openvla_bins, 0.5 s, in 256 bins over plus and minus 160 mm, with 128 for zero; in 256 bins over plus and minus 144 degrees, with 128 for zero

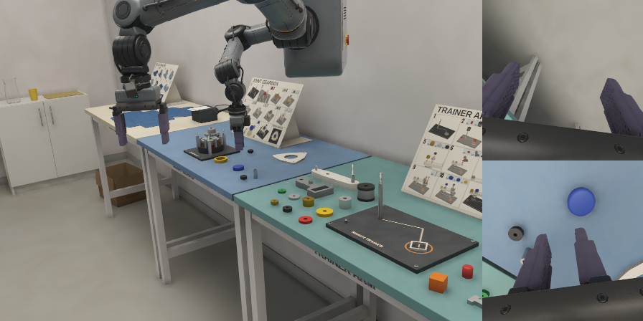R -5 -57 1850, 7 95 29, 11 -30 95, 30. L -232 -51 1161, 7 95 29, -99 3 14, 94. Base. Camera 601, -7 -95 -30

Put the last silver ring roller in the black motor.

165 166 77 128 129 128 81 128 128 128 128 128 128 255 128 128 128
